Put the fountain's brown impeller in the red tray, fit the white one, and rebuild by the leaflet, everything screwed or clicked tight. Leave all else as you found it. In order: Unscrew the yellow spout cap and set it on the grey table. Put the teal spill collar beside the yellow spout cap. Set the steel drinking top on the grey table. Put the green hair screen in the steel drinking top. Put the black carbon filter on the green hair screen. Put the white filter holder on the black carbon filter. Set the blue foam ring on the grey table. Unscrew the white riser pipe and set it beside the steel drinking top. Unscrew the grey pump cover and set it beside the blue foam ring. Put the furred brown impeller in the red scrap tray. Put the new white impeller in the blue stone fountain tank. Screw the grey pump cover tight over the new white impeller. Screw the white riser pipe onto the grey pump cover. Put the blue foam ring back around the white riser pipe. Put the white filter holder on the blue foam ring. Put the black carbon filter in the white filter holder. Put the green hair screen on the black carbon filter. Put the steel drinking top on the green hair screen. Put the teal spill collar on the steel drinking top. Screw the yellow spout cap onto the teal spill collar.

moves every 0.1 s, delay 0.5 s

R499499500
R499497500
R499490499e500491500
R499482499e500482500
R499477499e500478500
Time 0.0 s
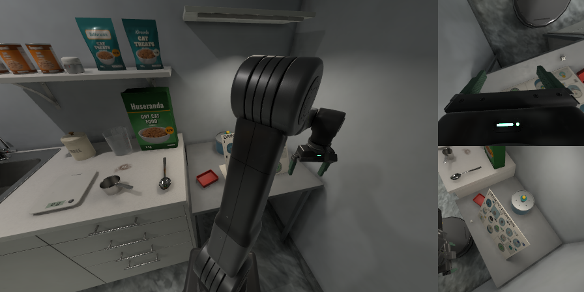C535 R589611358500600500400500504110e521517305

R499478500e500479500
R499481500e500480500
R499488500e501485501
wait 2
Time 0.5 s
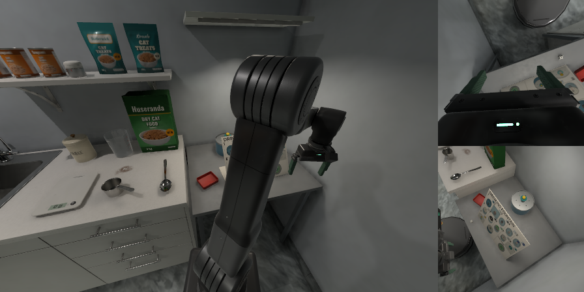C535 R589610358500600500400500504110e521517305

hold
hold
R499499499
hold
hold
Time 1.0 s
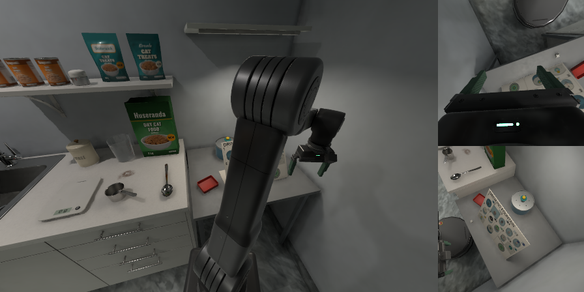C535 R589611358500600500400500504110e521517306

hold
B501496504
B504488511
B508478519
B511469526
B513461533
B516454539
B519448545
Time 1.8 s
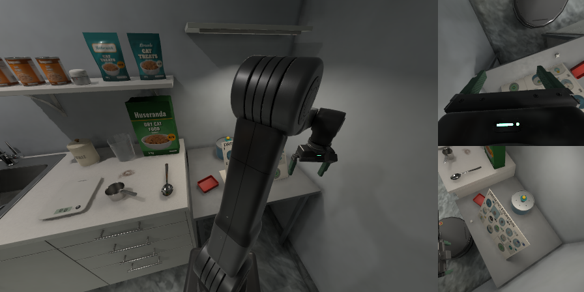C535 R589611358500600500400500504110e521517305

B521443549
B522440552
B523438554
B523437555
B523438554
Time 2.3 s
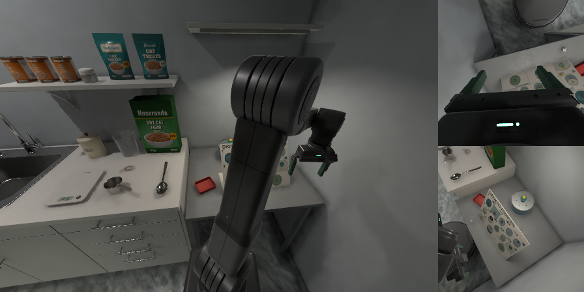C535 R589611358500600500400500504110e521517306

B522441552
B521444549
B519449545
B516455540
B513462533
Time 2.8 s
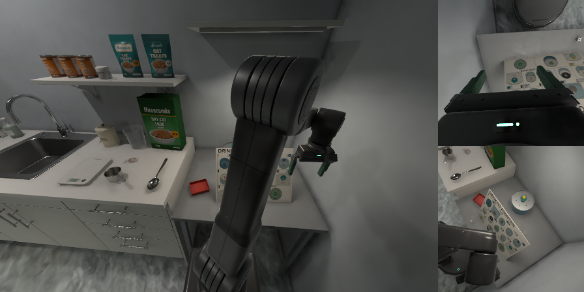C535 R589611358500600500400500504110e521517306

B510469526
B507478519
B504488511
hold
hold
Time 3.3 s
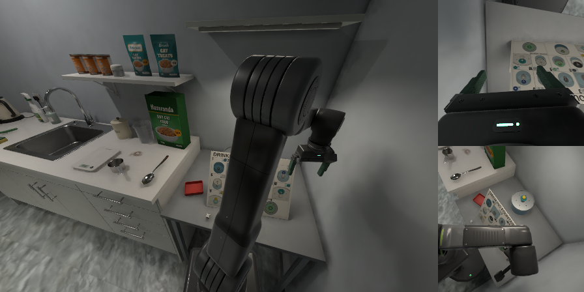C535 R588611358500600500400500504110e520517305

hold
hold
hold
hold
R497492502
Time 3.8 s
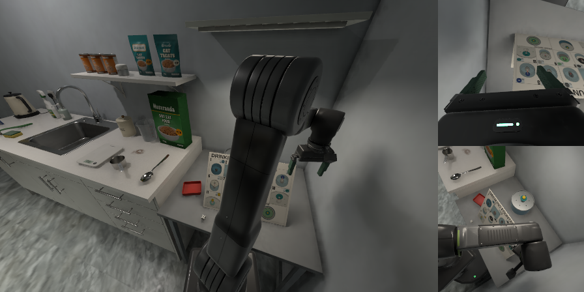C535 R588611358500600500400500504110e521517305

R494485508500500500460
R486487521500502500460
R478493534500503500460
R474498542500503500500
R473499544500504500460
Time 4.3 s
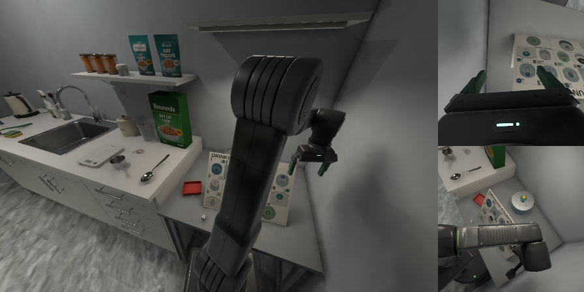C535 R588610358500600500400500504110e521517305

R473500543501504500475
R472500543501503500500
R472499543501503500500
R473499544501504500500
R473500543500504501500
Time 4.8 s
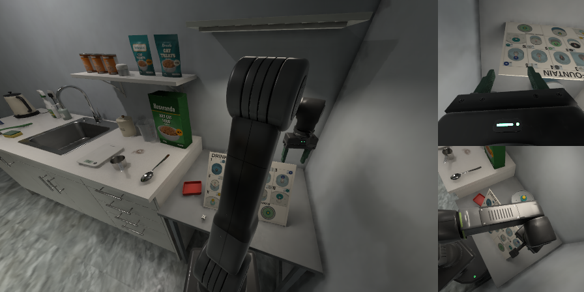C535 R577606377500600499400500510052e519518311

R473500543500503501500
R474503543501503500500
R474507541501504500500
R475515539501504500500
R476522537501504500500
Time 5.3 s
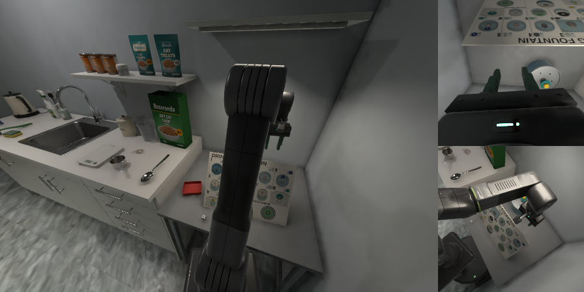C535 R561606404500600499402500517046e517522324

R477526536501503500500
R478528535501503500500
R478529535500504500500
R478528535500504500500
R480527532501503500500
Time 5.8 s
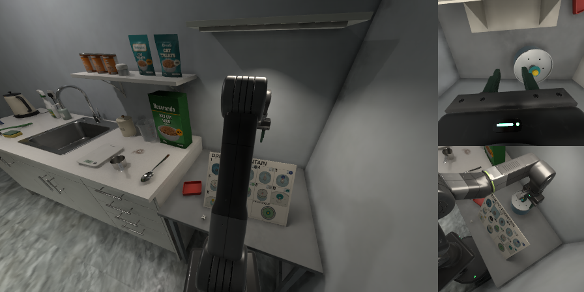C535 R547614426500600500403500524046e515530341

R483526527501503501500
R489521517
R495515507
R498507501
hold
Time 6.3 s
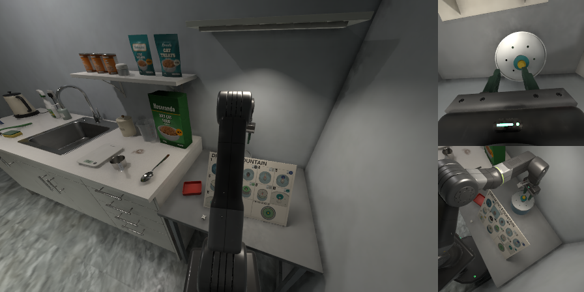C535 R536629444501600499405501530046e511543359

R500499499
hold
hold
hold
R500498498
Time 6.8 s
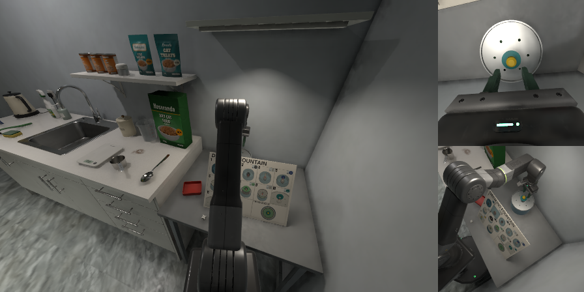C535 R533636449500600500405500532046e510548364

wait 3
R498507496
R496515493500500499500
R496521494
R497522496
R499516498
R500508499
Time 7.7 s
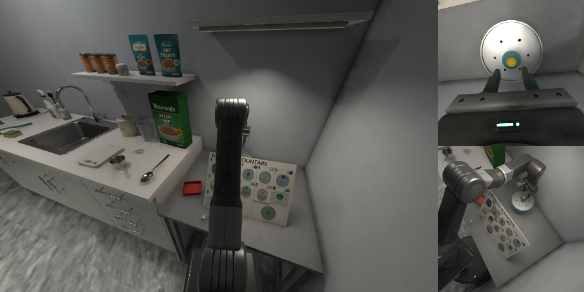C535 R533637448500600500405500532046e510548363

R500503498
hold
R500499499
R500499500501500500460
R500499499500500500460
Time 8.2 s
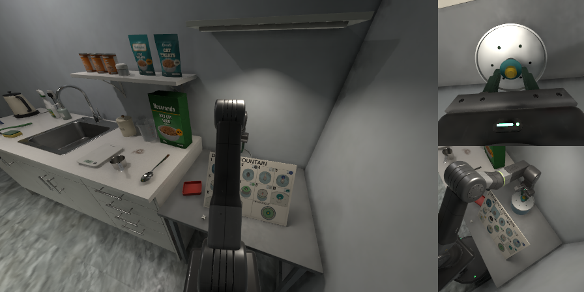C535 R532646446500600500405501532046e509550365

R500499499500500500460
R500500499500500500464
hold
hold
hold
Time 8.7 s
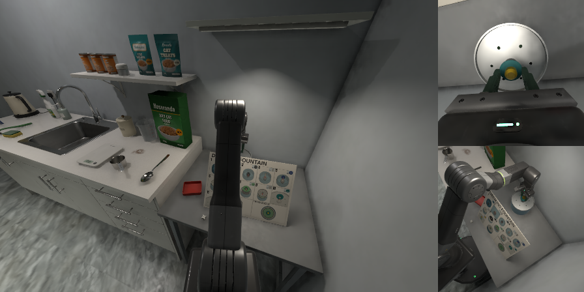C535 R532647446500600500405500532036e509549365

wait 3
R500497499
R500495499
R500491499
R499489499
R499487499
R500488499
R500493499
hold
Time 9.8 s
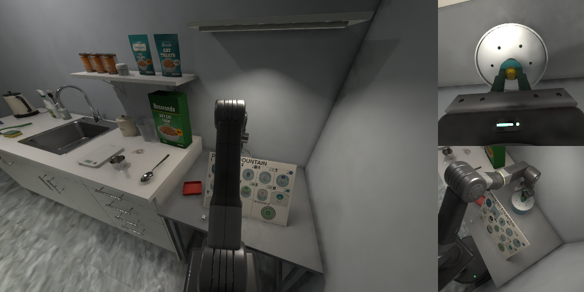C535 R532645446500600500405500532025e509549364

hold
hold
hold
R506495498
R515492496
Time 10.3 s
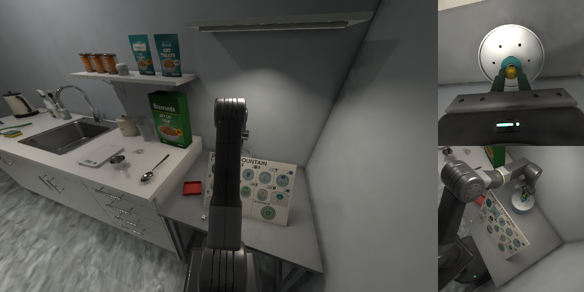C535 R532641446500600500405500532025e509547363

R530498492
R544508489
R550514488
R549516487
R547520488
R545525489
R543529489
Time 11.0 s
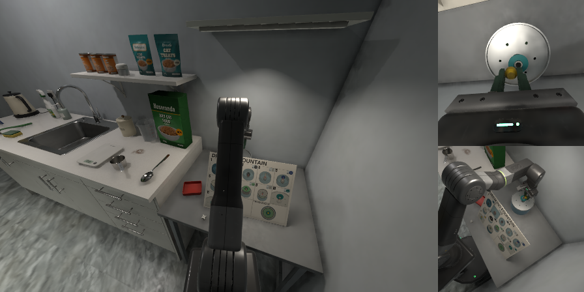C535 R545641444500600500405500532025e516548363

R542530489
R541531489
R541531490
R538531490
R533529491
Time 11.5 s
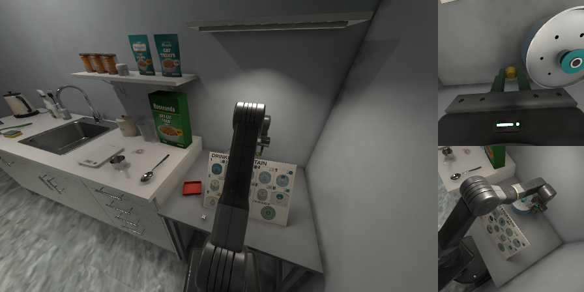C535 R571654438500600500405500532025e530554365

R521523494
R509516497
R501507499
hold
R499499499
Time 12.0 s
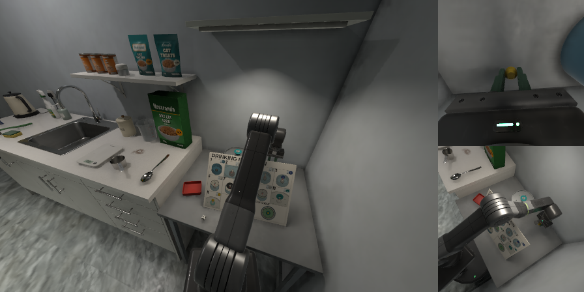C535 R591670433500600500405500532025e543567369

hold
hold
R499502499
R499506499
R499506500
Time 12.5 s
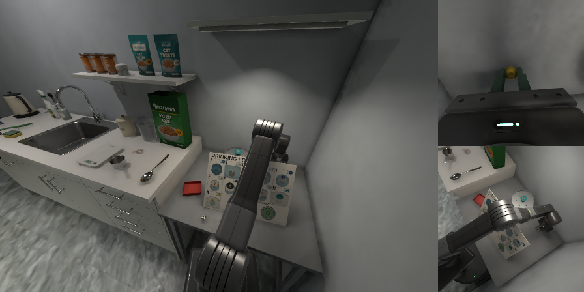C535 R595676432500600500405500532025e545570369

R499504500501500500517
hold
R499500499500500500500
hold
R499499499
hold
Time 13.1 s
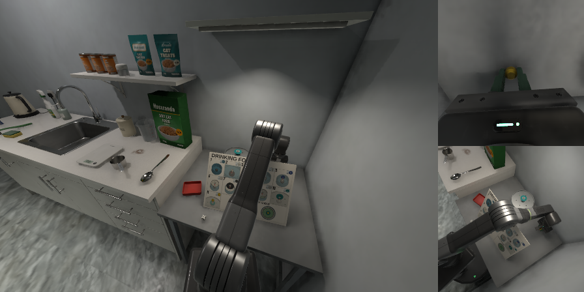C535 R595679432500600500405500532025e546571370

hold
hold
R499488500
R497476500500500500530
R486465502
